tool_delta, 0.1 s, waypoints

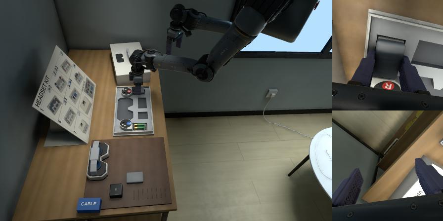R 98 682 1117, 0 100 0, -56 0 -83, 94. L -91 844 929, 0 100 0, 13 0 -99, 44. Base. Camera 882, 6 73 68, 100 -8 0

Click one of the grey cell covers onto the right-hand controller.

R500500500 L500500502500500499510 B500500500
